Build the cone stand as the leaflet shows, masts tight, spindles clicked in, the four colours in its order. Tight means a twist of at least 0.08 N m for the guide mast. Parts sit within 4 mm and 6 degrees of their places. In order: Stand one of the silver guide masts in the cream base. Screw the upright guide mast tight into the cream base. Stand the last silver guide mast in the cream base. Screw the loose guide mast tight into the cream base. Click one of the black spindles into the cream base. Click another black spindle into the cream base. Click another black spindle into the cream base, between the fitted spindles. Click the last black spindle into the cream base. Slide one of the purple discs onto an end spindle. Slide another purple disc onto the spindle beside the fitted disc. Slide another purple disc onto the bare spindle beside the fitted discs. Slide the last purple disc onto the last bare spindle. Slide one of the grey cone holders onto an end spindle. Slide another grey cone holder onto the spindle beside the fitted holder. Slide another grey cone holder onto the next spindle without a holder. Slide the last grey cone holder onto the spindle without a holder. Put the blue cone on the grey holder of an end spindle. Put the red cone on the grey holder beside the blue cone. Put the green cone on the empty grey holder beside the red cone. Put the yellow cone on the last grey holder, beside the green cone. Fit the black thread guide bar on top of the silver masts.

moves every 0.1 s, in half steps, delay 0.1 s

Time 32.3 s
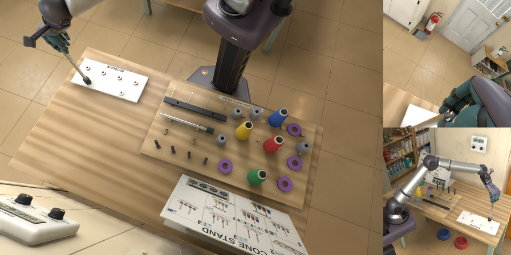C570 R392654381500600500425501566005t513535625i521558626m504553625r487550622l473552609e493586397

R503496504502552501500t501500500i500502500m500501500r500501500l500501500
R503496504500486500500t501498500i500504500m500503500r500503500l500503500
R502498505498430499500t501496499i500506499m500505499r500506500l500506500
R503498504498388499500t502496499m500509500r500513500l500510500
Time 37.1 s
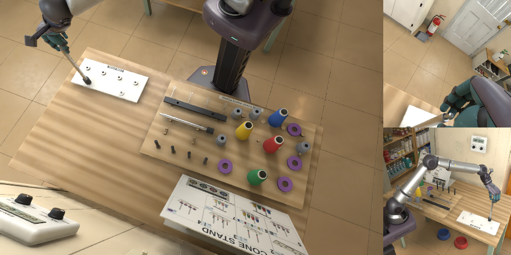C570 R392654381501600500405501530010t514534625i521560626m504556625r487554622l472556609e498574408

R502494501498416504500t501503499i500497499m501500500
R502494501498456504500t500507498i500495498m500500499l500499500
Rt500511496i500493497m500499499
R502498501500512500500t500512496
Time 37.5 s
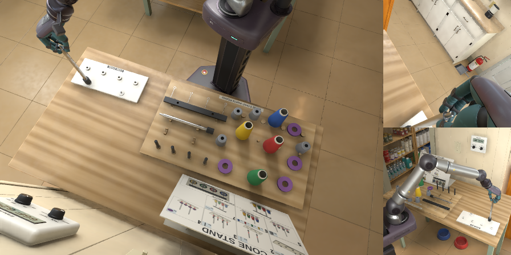C570 R392654381500600500401500485007t515535625i521559626m504554625r487551622l473553609e495570420

R502498501500554500500t500509497
R500496500500596500500e519536395
R500496500502626501500t500509497
R499496502501640503500t502511497i499493498
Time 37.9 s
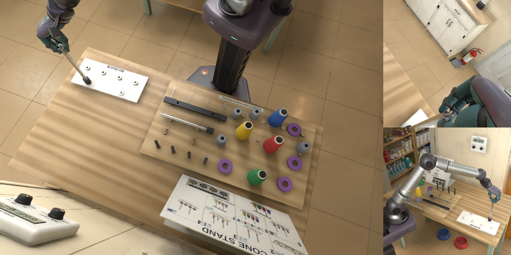C570 R392654381501600500401501515005t513536624i522559625m504553625r487551622l473553609e498574407

R501494503503640504500t503512496m500498499
R501494503503632504500t503510497i499495498m500499499
R501496503502596501500t501504499i500498499
R503496504502552501500t500499500i500501500m500501500r500501500l500501500
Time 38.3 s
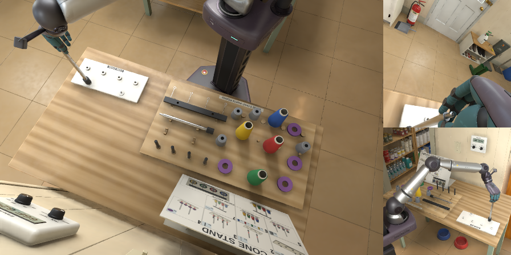C570 R392654381500600500437500578006t513536624i521558625m504553624r487551622l473553609e492591394

R502496505501486498500t501497500i500504500m500503500r500503500l500503500
R503496504501430498500t501496500i500506500m500505500r500506500l500505500
R503498504501388498500i500504500l500505500
R504500502500366500500t502503500i500498500m500499501r500498500l499500500
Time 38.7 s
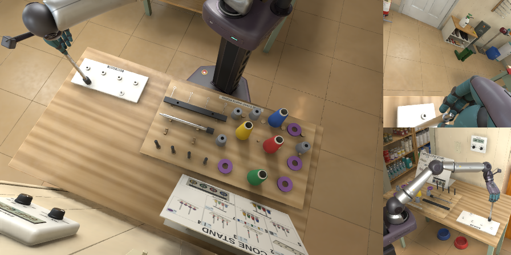C570 R391654381500600500432500574014t513531625i522563625m504557624r487555622l473557609e495585396

R505502503500358500500t502508500i499495500m500497501r500495500l500496500
R504502500499358502500m500496501r500495500
R504498502498384504500t501502499i500495500m500495500l500497500
R502494501498426504500t501505498i500498499m501499499l500499500
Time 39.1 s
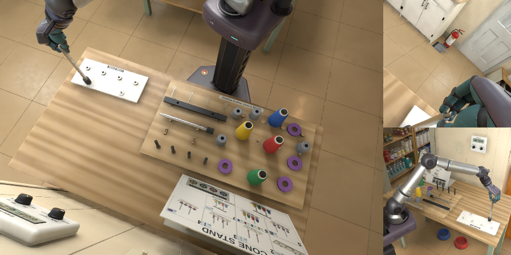C570 R392654381501600501400501507008t514535625i521560626m504555626r487552622l473554609e497571414

Rt501509497i500495498m501500499r500501500
Rt500514496i499494497m500500498l500501500
R502496501500520500500t500512497m500499499
R502498501500562500500e516520431
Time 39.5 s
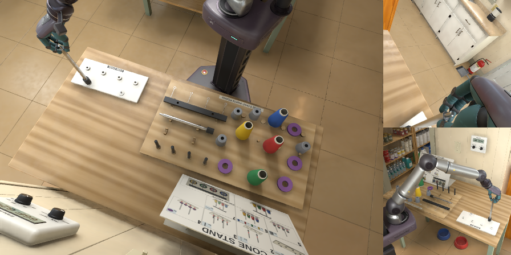C570 R392654381500600501401500485006t515536624i521560625m504554624r487552622l473554609e496570418

R500498500500602500500t501512496i500493498m500498500
R499496502499630502500
R499496502501642503500
R499494502503642504500t503511496
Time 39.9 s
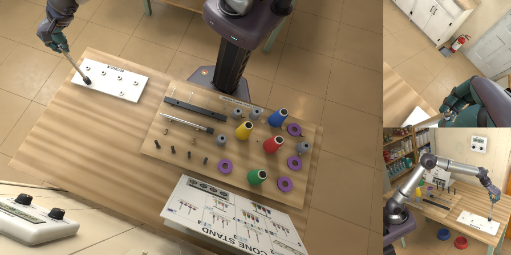C570 R392654381501600499407502536005t513537624i521559625m504553625r487552622l472554609e497578402

R501496503504628502500t503508498i500496499
R501496503504590502500t501503500i500499500m500500499
R503496504502540501500t501499500i500502500m500502500r500501500l500501500
R503496504500474500500t501498500i500504500m500504500r500504500l500504500
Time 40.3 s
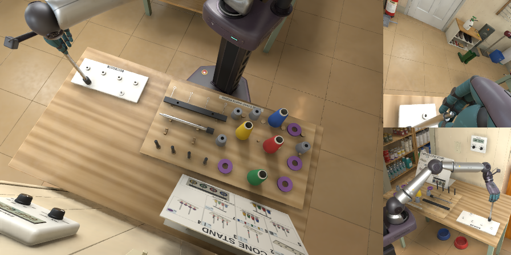C570 R392654381500600500447500585007t511535625i521559625m504553624r487552622l472554609e490593394

R503498504500422500500t502496499i500506500m500505500r500506500l500506500
R503498504500384500500i500503500
R505500503500364500500t503503500i500496500m500496501r500495500l500496500
R504500502500358500500t502502500i500496500m500497501r500495500l500495500
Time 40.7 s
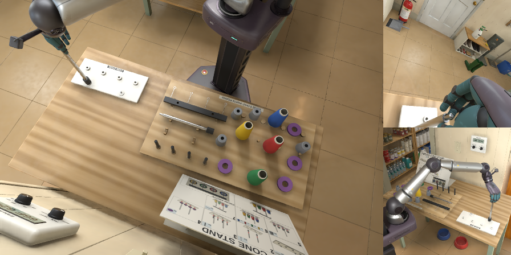C570 R391654381500600500418500558015t513531624i521563625m504558625r487558622l473560609e497579400

R504500502500360500500t502501500i500495500m500496500r500494500l500495500
R502496501500390504500i500495500m500495500l500497500
Rt501501500i499500500m500499500r500499500l500499500
Rt501506499i499498499m500500499
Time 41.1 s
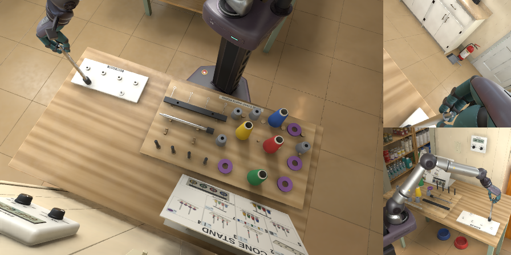C570 R391654381501600501400501492008t515533624i522559626m504552626r487551622l472553609e496570417

R504496500499492502500t501511497i499496498m500500499
R504500500498528499500t500507498i500496498
R502500501498572499500i500496499l500499500e517524421
R500498500500610500500t501506499i500495499
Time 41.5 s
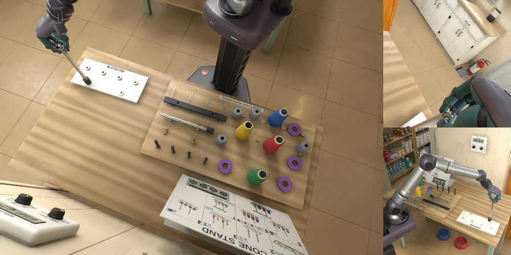C570 R392654381500600500400500491006t515535624i521559625m504552625r487551622l473554609e497571415

R500496500502634501500m501499500
R502496501502642501500t503508498i499494498m501498499
R502496501504640502500t503510497
R502498501504622502500t502506498i500497499m500499499
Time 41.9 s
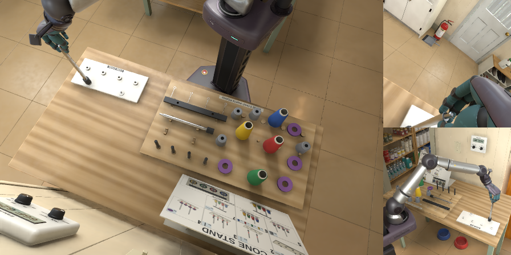C570 R392654381501600499418501557006t513535624i521558625m504552625r487551622l473553609e496584397

R502498501504580502500t500501500i501500500m499500500
R501498503502526501500t501498500i500502500m500502500r500502500l500502500
R503498504500462500500t501496500i500504500m500504500r500504500l500504500
R503498504500412500500t501496500i500505500m500505500r500505500l500505500
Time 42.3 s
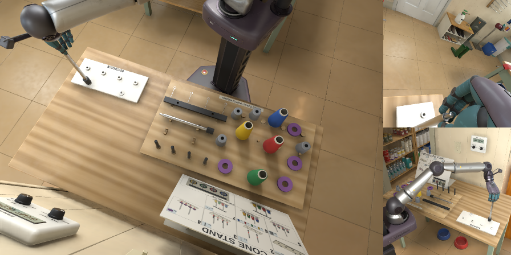C570 R391654381500600501447499585009t513533624i521559625m504554625r487552622l473554609e491592394

R503498504498378499500i500502500r500504500l500504500
R505498503500362500500t502507500i500495500m500496500r500496500l500497500
R505500503500358500500i500495500m500496500
R504500500499364502500i500495500m500495500
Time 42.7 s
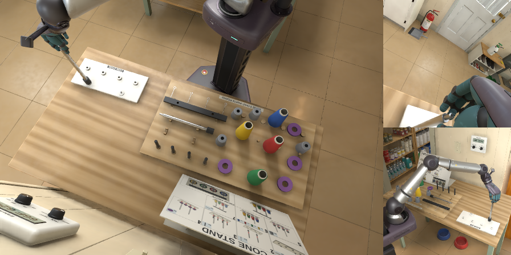C570 R391654381501600500411501546013t513531624i521561625m504557625r487555622l473557609e498579400

R502496501498400504500t501503499i500499499m500501500r500499500
R502496501498440504500t500506498i499495498m500500499
Rt500510496i499493497m500499499
R502496501t500512496i499493498
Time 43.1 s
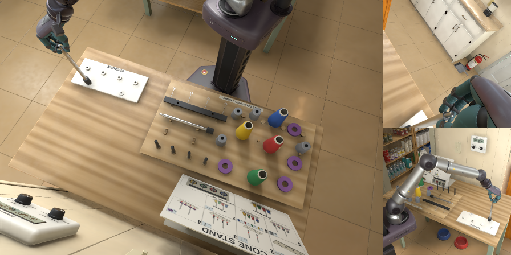C570 R392654381500600500401500485007t515535624i521560625m504554624r487551622l473553609e496570419

hold
Ri500493498
hold
R501496503500518500500
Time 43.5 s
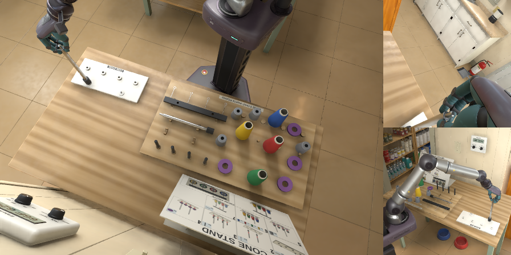C570 R392654381500600500401500483006t515536624i521559625m504553625r487551622l473553609e495570419

R501498503500558500500
R502496501500598500500e523538392
R500496500502626501500
R499494502502640501500
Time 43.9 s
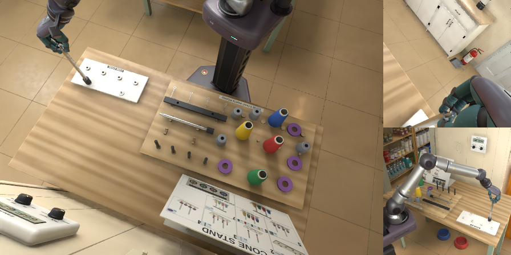C570 R392654381501600499401501515005t514536624i522559625m504553624r487551622l473553609e498574406

R499494502504640502500
R501494503504634502500t502509497i499495498
R501496503504598502500t501504499i500498500
R503496504502552501500t501500500i500502500m500501500r500501500l500501500
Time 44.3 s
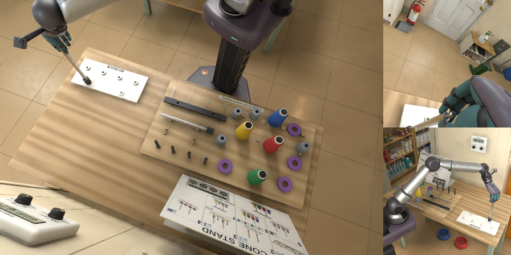C570 R391654381500600500437500578006t512535624i521558625m504553625r487551622l473553609e492592394

R503496504500486500500t502498500i500504500m500503500r500503500l500503500
R503498504500430500500t502496500i500506500m500504500r500505500l500505500
R503498504501388498500i500503500
R505500503500366500500t502502500i500498500m500498501r500498500l499500500
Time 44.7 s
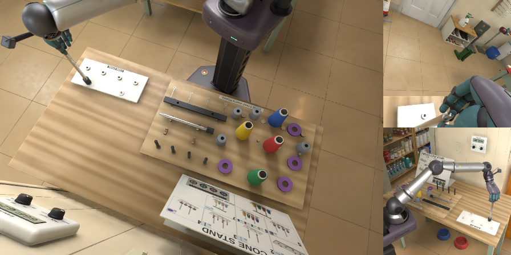C570 R391654381500600500433500574014t513531624i521563625m504557625r487555622l473557609e495585395

R505502503500358500500t501502500i500495500m500496500r500495500l500495500
R504502500500356500500t501502500m500495500l500495500
R504498502499382502500i500495500m500495500
R502494501498424504500t501503500i499499500m501500500
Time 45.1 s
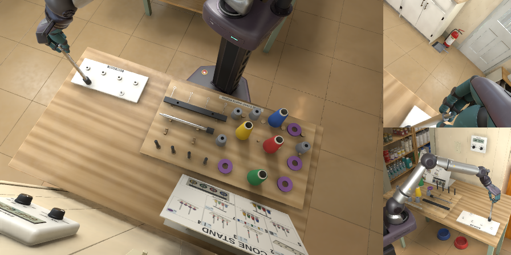C570 R392654381502600501400502508009t515533624i522560626m504553625r487551622l473553609e497572413

Rt501507498i499497498m501500499
Rt501511497i499495498m500500499r500501500
R503498499500520500500
R503498499500564500500i500493498m500498499r500500499
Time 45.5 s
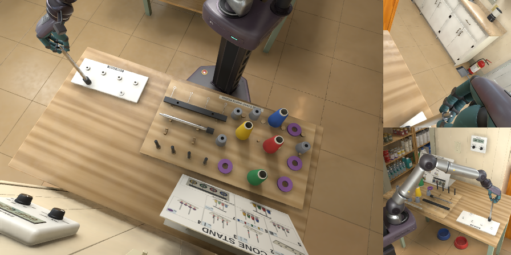C570 R392654381500600500401500484006t515535624i521560625m504552625r487551622l473553609e496570418

R503498499500604500500r500499500e521544387
R501496498501630503500t502510497i500492497l500499500
R500496500501640503500m500498500
R500496500503640504500t504510497i499493498
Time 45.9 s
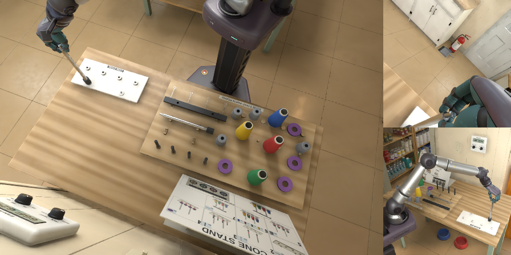C570 R392654381501600500407501536004t513536624i522559625m504551624r487551622l473552609e498579401

R500496500504628502500t503508498i499495499m500499500
R502496501502590501500t501503500i500499500m500500499
R502496501502540501500t501499500i500502500m500502500r500502500l500502500
R501496503500476500500t501497500i500504500m500504500r500504500l500504500
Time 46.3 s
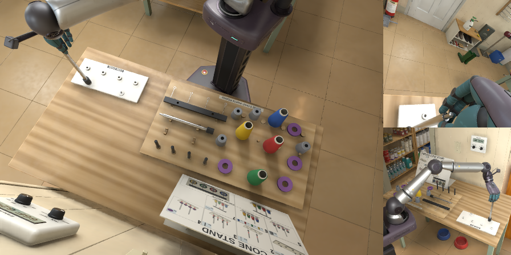C570 R392654381500600500446500584006t511535624i521558626m504552625r487551622l473552609e491594393

R501498503500422500500t501496500i500505500m500504500r500505500l500505500
R503498504500384500500i500502500
R505500503500364500500t503507500i500495500m500501501r500497500l500497500
R505500503500358500500i500495500m500501501
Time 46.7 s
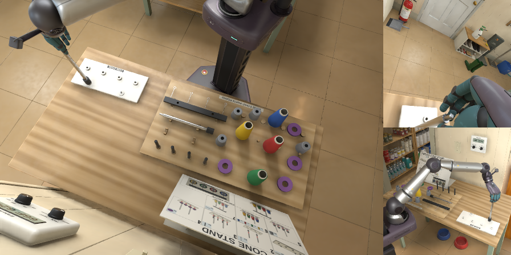C570 R391654381501600500418501558014t512531624i521562625m504556625r487555622l473557609e498580399

R504500502499360502500t502505500i500494500
R502496501500392504500t501503499i500498499m500499499l500499500
R501496503500434504500t500507498i499495498m500498499l500501500
Rt500512496i499494497m500497499
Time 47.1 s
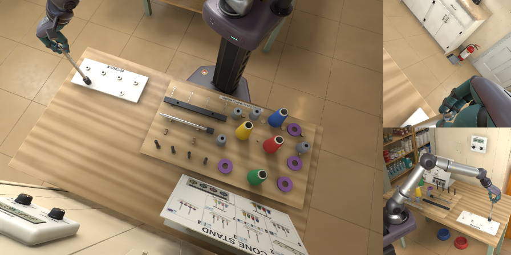C570 R392654381501600501400501492008t516534625i522559626m504556625r487551622l473553609e496571416

R502496501499492502500t499514496i499493498m500497499
R501498503498528499500t499512496
R501498503498572499500t499509497i500495498m500499499
R501498503500610500500i500494498e519550383
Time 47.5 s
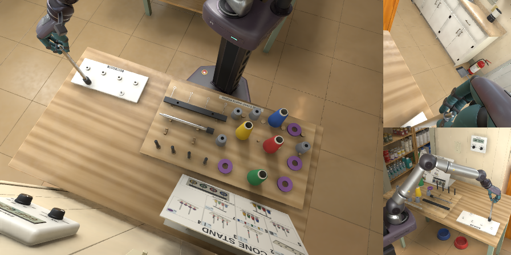C570 R392654381500600500400500491006t515536625i521559626m504554625r487551622l473554609e497571413

R501496503502634501500t500510497
R501494503503642504500t501509498
R500494504503640504500t502510497m501498499
R501496503504620502500t501507498i499497499m500499500
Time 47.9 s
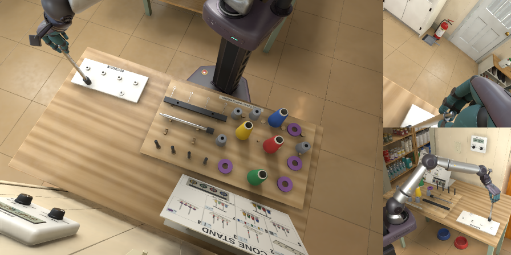C570 R392654381501600500418501557006t513536625i522558625m504555624r487551622l473554609e496584396

R503496504502580501500t501502499i500500499m499500500
R503498504500526500500t501499500i500502500m499502500r500502500l500502500
R503496504500462500500t501497500i500505500m500504500r500504500l500504500
R503498504498412499500t501497499i500505500m500505500r500505500l500505500
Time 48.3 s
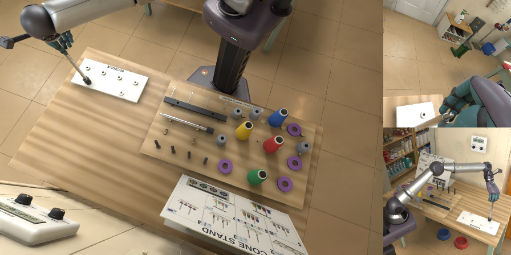C570 R391654381500600501447499585010t512533625i521559625m503556624r487552622l473555609e492592393

R504498502500378500500t501498499i500502500
R504500502500362500500t502503500i500496501m501497501r500496500l500495500
R504502502500356500500t502501500i500496500m501497501l500495500
R504500500499362502500i500495500m501496500l500495500
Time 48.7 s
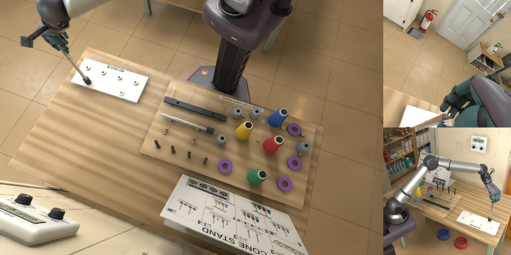C570 R392654381501600500407501538012t514532624i521561626m504558625r487554622l473556609e499576404

R503496499498398504500i500494500m500495500
Ri500499500m500495500
Rm500496500
R504496497499496502500t500504499i499495498m500501499r500499500l500499500
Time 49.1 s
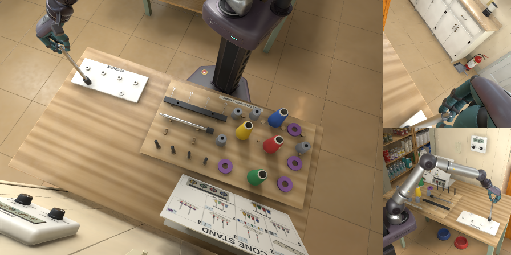C570 R391654381500600500401500486009t515532624i522559626m504552625r487551622l473553609e496570417

R504498502500536500500t501509498i499492498m500501499
R504498502500580500500t501506499i499494499
R502498501500616500500i500494498e517556378
R502498501502636501500t501505499i500493498
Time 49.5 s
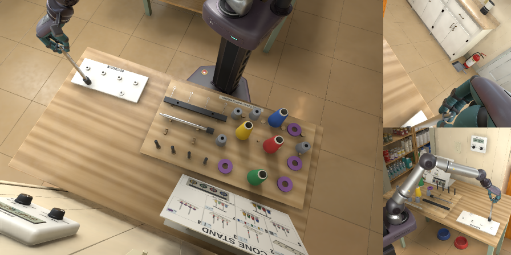C570 R392654381501600500400501508007t515535624i521558626m504553625r487550622l473552609e499574407

R502498501502642501500t502507498
R502496501504640502500t502508498i499493498
R502498501504614502500t501504499i499497499
R504498502502572501500t501500500i500501500
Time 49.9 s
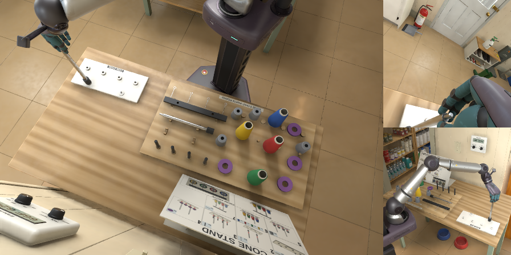C570 R391654381500600500433500574006t513534624i522557626m504553625r487550622l473552609e493590393

R504498502500512500500t501498500i500503500m500502500r500502500l500502500
R503498504500450500500t501496500i500505500m500505500r500505500l500505500
R503498504500402500500
R504498502500372500500
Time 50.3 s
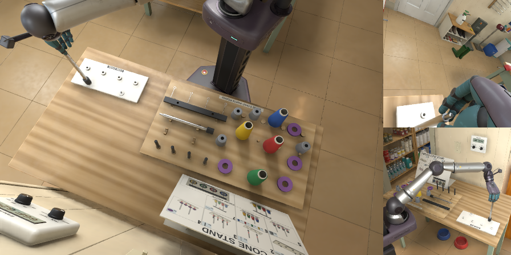C570 R391654381500600500437500578013t514531624i522561626m504557625r487553622l473555609e495587394

R504500502500360500500t501506500i499493499m500496500r500497500l500497500
R504500502500358500500m500496500
R504500500499368502500t501506500i500493499m500496500
R503496499498406504500t501500500i500499499m500496500
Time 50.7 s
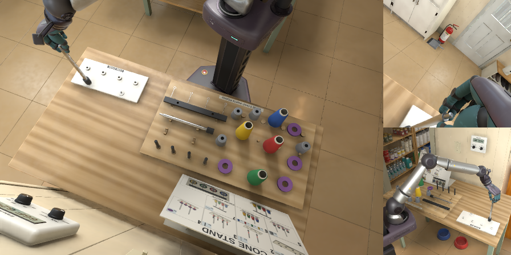C570 R392654381502600501401501515008t515534625i521559626m504555625r487551622l473553609e498573410

Rt500502500i500496499m500501501r500499500l500499500
Rt500507498i499494498m500501500
Rt501511497i499492498m500500499
Rt501508498i500494498m500500499
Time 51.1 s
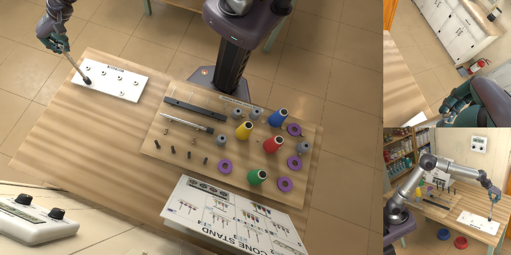C570 R392654381500600500401500484007t514534625i521559626m504554625r487550622l473552609e496570418

Rt501506498
R503498504500526500500t501508498i500493498m500499500
R503498504500566500500
R502498501500604500500t501507498i499494498e522546385
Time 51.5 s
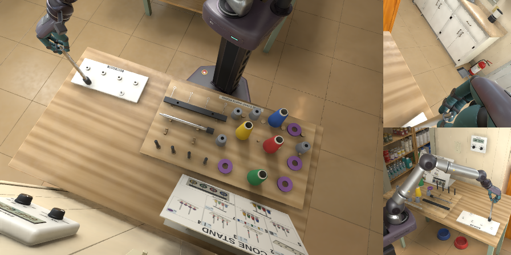C570 R392654381500600500401500489007t514535624i522558626m504554625r487550622l473552609e497571414

R502496501502630501500t502506499
R502496501502640501500t503506498
R501496503504640502500t503508498i499493498
R502496501504626502500t502507498i500495498
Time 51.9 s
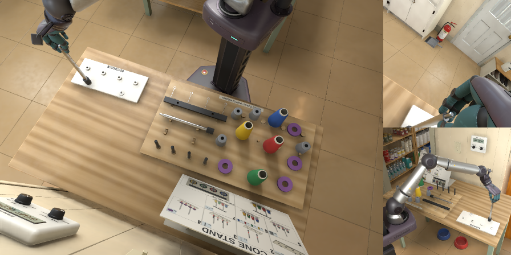C570 R392654381501600499416501554006t514535625i521558626m504553625r487550622l473552609e497584396

R502496501502588501500t501502500i500499500
R504496502502540501500t500499500i500502500m500502500r500501500l500501500
R503496504500474500500t501497500i500504500m500504500r500504500l500504500
R503498504500422500500t501495500i500506500m500507500r500507500l500506500
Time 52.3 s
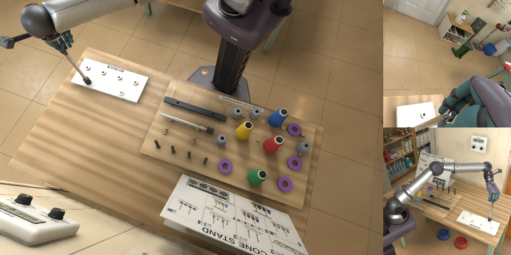C570 R392654381500600501448499585009t513533625i521559626m504555625r487551622l473553609e492593392

R503498504498382499500t502496500i500504500m500507500r500508499l500510500
R504500502500362500500t502507500i500493500m500496501r500498500l499502500
R504502502500356500500i500493499m500496500l500495500
R504500502499358502500t501508500i500492499m500495500r500496500l500495500
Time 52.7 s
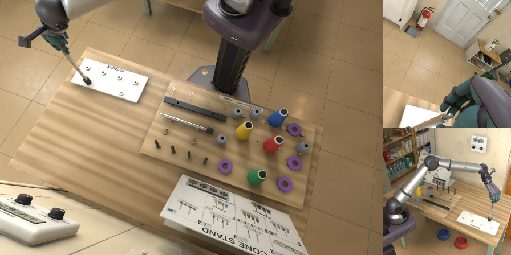C570 R392654381501600500409501541011t515533625i522559626m504558626r487555622l472560609e499577402

R502496501498390504500t500502499i499497499m500494499r500497500l500495500
R502494501m500495500
Rt499506498i499495498m500500499r500497500l500497500
R503496499499492502500t500512497i500493498m500502499
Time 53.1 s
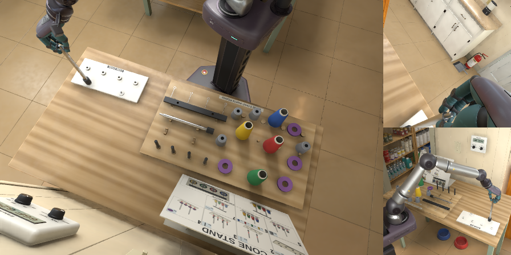C570 R392654381500600500401500487007t516534625i521559626m504552625r487551622l472553609e496570417

R502498501500528500500t500514496i500492497m500501499
R502498501500570500500t501512497i500492498m500499500
R502496501500610500500t501509498m500499500e522552381
R500496500502634501500i499493498
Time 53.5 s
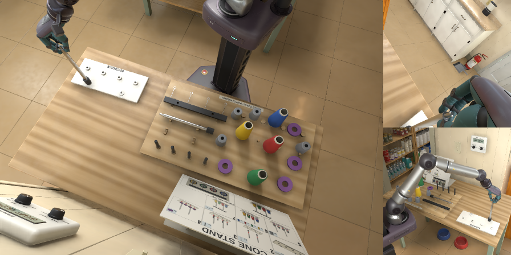C570 R392654381501600500400501505005t514536625i522559626m504553625r487549621l473552609e499573408

R499496502503642504500t503509498i499492498
R499496502504640502500t504511497i499492497
R502496501504620502500t503507498i499496499
R504496502502580501500t501502500i500501500
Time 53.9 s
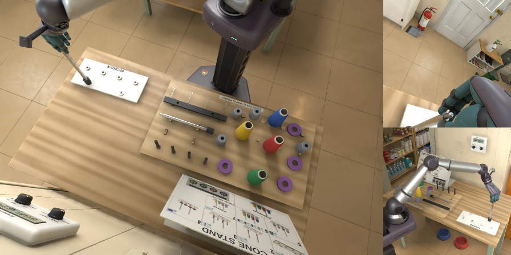C570 R392654381501600500430501571006t513535625i522557626m504553625r487549621l473552609e494590393

R503496504502526501500t501499500i500503500m500502500r500502500l500502500
R503498504500464500500t501497500i500504500m500504500r500504500l500504500
R503498504500412500500t501494499i500507499m500508500r500508500l500510500
R503500504500378500500t502496499i500504500r500512500l500508500
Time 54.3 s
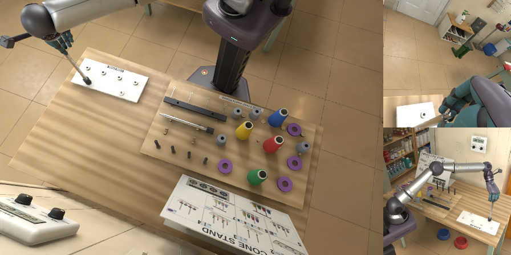C570 R391654381500600500439500579012t513532625i522561626m504556625r487552621l473555609e495589393

R504500505500362500500t502509499i499492499m500496500r500497500l500496500
R504502502500358500500t502508500i499493500m500496501r500496500l500495500
R504500500499364502500t501507499i499492499m500496500l500494500
R502496501498398504500t500501499i500498499m500495500r500497500l500497500
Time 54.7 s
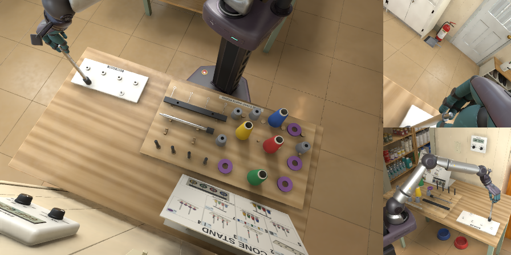C570 R392654381502600500402501519009t515534625i521559626m504557625r487554621l473555609e498573408

Rm500495500
Rm500495500
R502496501499498502500t500506499i500495499m500501500r500498500l500499500
R504498502500538500500t501511497i499493498m500501499
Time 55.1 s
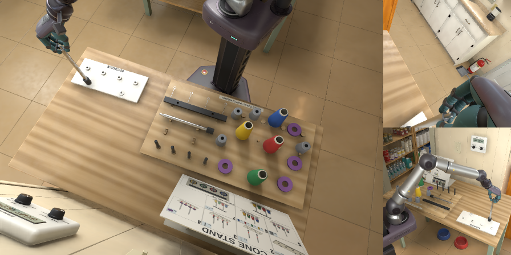C570 R392654381500600500401500484007t515534625i521559626m504552626r487551622l472553610e496570417

R504498502500580500500e522532407
R502498501500616500500t501507498i499495498
R500496500502636501500i500494498
R499496502504642502500t502507498i500493498
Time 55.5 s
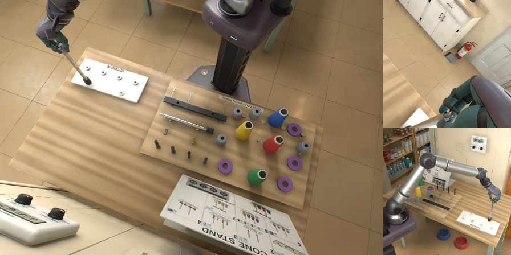C570 R392654381501600499403501526006t514536624i521559626m504553625r487550622l472552610e499577402

R499496502504638502500t503509497
R502496501504612502500t502505499i499497499
R504498502502572501500t501501500i500501500
R503496504500512500500t501498500i500504500m500502500r500502500l500502500
